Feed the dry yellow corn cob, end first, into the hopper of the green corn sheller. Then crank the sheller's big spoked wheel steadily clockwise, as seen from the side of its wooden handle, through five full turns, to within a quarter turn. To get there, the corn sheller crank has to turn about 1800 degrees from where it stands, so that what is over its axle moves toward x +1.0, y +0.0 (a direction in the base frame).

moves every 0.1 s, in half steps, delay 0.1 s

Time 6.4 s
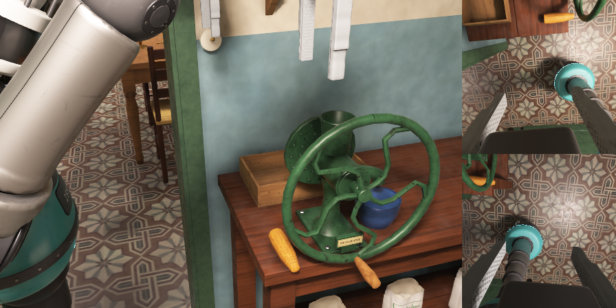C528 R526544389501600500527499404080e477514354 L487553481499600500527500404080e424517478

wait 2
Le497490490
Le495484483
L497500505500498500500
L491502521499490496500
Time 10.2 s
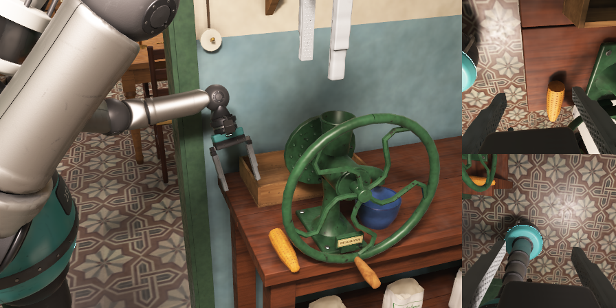C528 R526544389501600500526499404080e477514354 L501657500525591467593487534080e426603493

L559512436504504499500
L544506450502504499500
L529504469
L513502486
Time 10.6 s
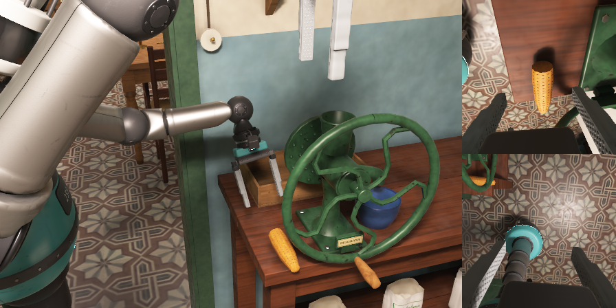C528 R526544389501600500527499404080e477514354 L515660485524592468594486531080e436606486

hold
L500500500
hold
L501506498500500500478
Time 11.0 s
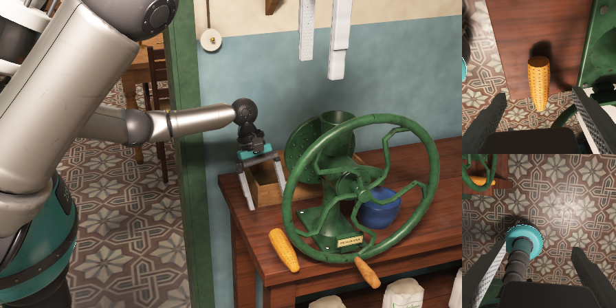C528 R526544389501600500526499404080e477514354 L518661482524592468594486530080e438606485

L504520491
L510538483501502502500
L516558475
L521570469502502499500
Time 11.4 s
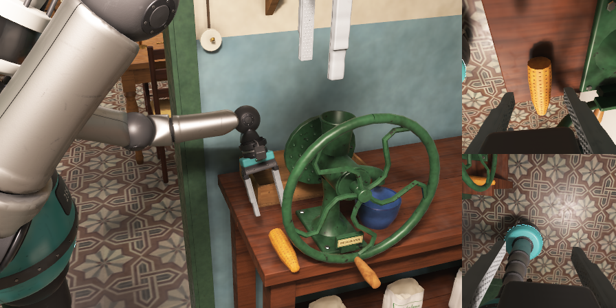C528 R526544389501600500526499404080e477514354 L519665480523592468595487530060e439608484

L519576472
L516570477
L514554482
L509536487
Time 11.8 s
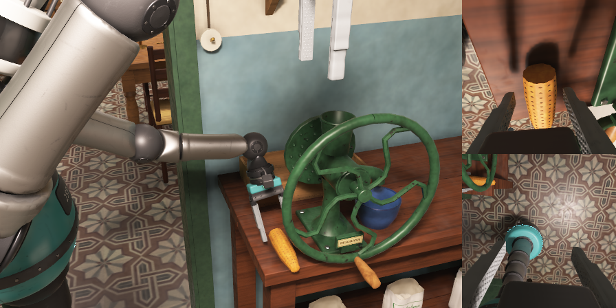C528 R526544389501600500527499404080e477514354 L523682473523592468595486528058e445612476

L505516495
hold
hold
L500500500500500500460
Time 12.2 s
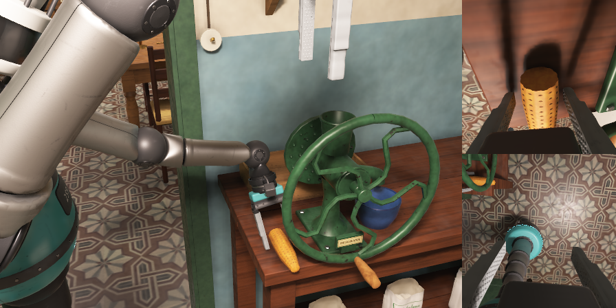C528 R526544389501600500527499404080e477514354 L524685472523592468595486528058e447613473

L500500500500500500460
L500500500500500500460
L500500500500500500460
L500500500500500500490
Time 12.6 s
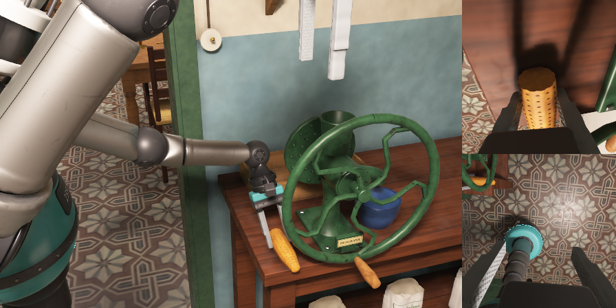C528 R526544389501600500526499404080e477514354 L524685472523592468595486528039e447613473

L500500500500500500490
L500500500500500500490
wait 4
L491486505502502499500
L482466509504502499500
L473442516508504498500
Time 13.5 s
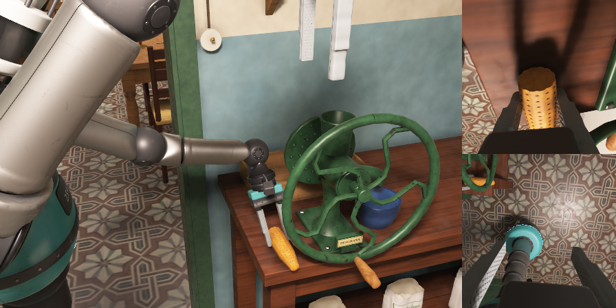C528 R526544389501600500527500404080e477514354 L523683473523592469595485528038e446613474

L466426518511508495500e444484553
L466412518517512493500
L473404514521516492500
L485406506525518491500
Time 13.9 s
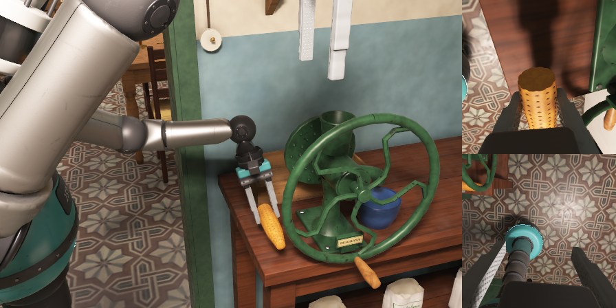C528 R526544389501600500526500404080e477514354 L517669476525594476596480521038e434610484

L497414503528520490500
L502422499530520488500
L506424498528520488500
L506424498528520490500
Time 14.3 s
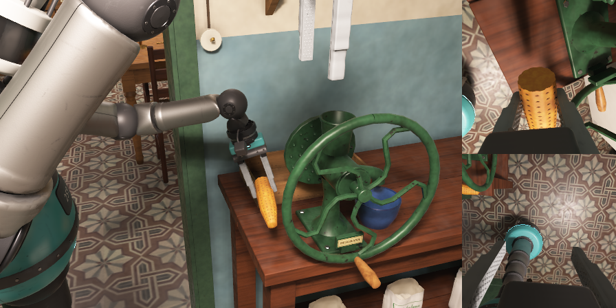C528 R526544389501600500527499404080e477514354 L515648477531595494595468500038e430604490

L508424498528520490500
L506426498528520488500
L506426498530520488500
L505424496530520490500
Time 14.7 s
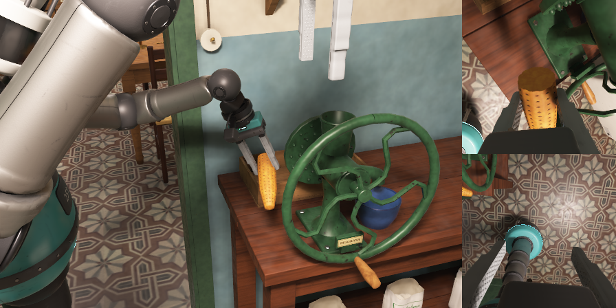C528 R526544389501600500527499404080e477514354 L516632477540591509590463478038e432599492

L507424496528520490500
L507424496528520490500
L506424498528518488500e510468508
L507422496528520488500
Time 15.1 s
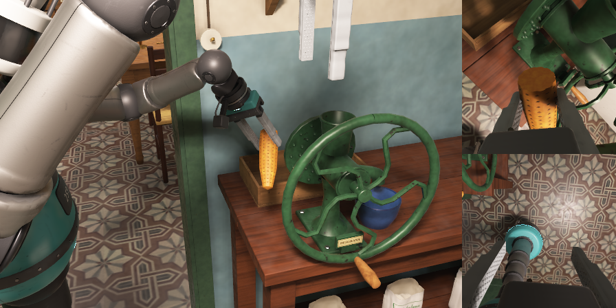C528 R526544389501600500526499404080e477514354 L518615476549584522582463457038e435593493

L507422496530520488500
L512424497530520488500
L515428500530520490500
L521430502528520490500
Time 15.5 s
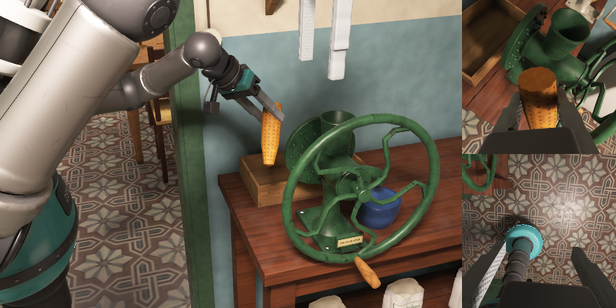C528 R526544389501600500526499404080e477515354 L520598475560573531571468438038e437587495

L529432507528518488500
L539438512530518488500
L548444516530520488500
L563450524528520488500
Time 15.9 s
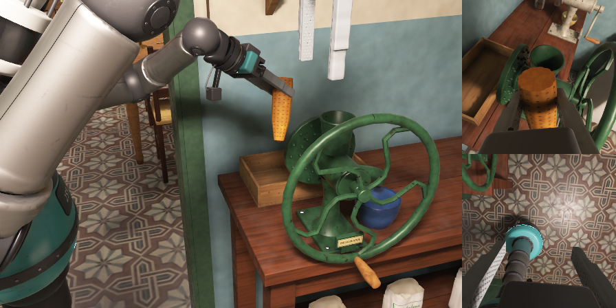C528 R526544389501600500527499404080e477515354 L527585477571560536559478422038e440582494

L576458533528520488500
L588466540528520488500e513490494
L593474543528518488500e518490491
L590484541524516489500
